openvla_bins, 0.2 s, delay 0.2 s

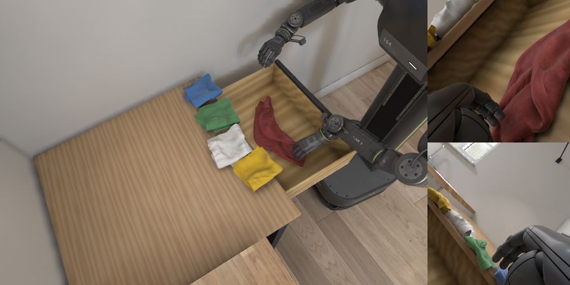R 221 -322 1206, -38 80 47, -50 25 -83, 34, tips 12 16 105, 18 62 105, 3 62 105, -10 63 102, -23 64 92. L 361 36 1205, 2 50 87, 97 -22 11, 35, tips 12 -16 105, 18 -63 105, 3 -63 106, -11 -64 103, -23 -66 92. Base. Camera 1802, -9 -48 -87

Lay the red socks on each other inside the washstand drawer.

128 128 128 128 128 128 108 128 128 128 128 128 128 128 128 128 128 128 128 128 128 128 128 128 128 128 128 128 110 128 128 128 128 128 128 128 128 128 128 128 128 128 128 128 128 128 128
